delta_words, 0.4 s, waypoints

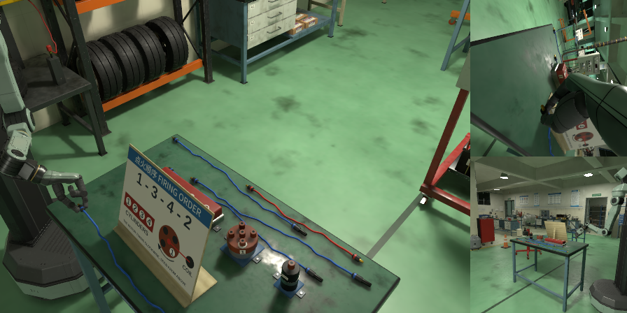R -555 1036 974, 40 80 -44, 73 1 68, 2, tips 20 43 148, 21 72 151, 8 54 76, -13 52 67. Base. Camera 1920, -1 64 77, 100 1 0

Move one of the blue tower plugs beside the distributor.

R right 16 up 50 away 51 tipaway 6 cw 11 tipleft 9 close 2t504529488i506469486m500500500r500500500 B500500500
